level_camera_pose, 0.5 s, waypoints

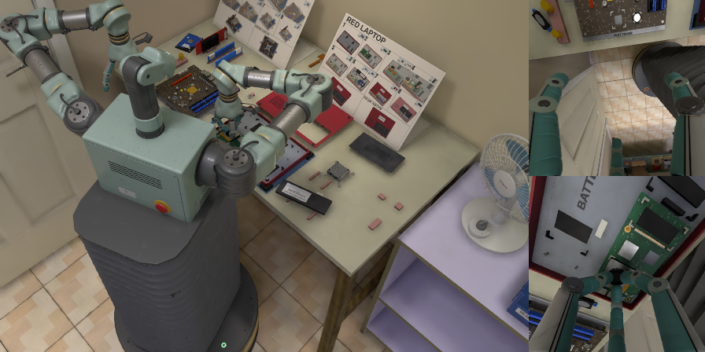R -95 1294 1202, 0 100 0, -73 0 -68, 13, tips 0 -15 146, 13 7 146, -13 7 147. L -417 1146 1288, 0 100 0, 91 0 -40, 142, tips 0 82 147, 71 -41 147, -71 -41 147. Base. Camera 2136, 1 79 61, 100 -1 0
R476823551500600500427500432013t500500500i500500500m500500500 L396787572500600500591500460142t500500500i500500500m500500500 B500500500

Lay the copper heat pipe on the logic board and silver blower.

R480817548500600500427500432014 L396787572500600500591500460116t500484500i484509501m516509501
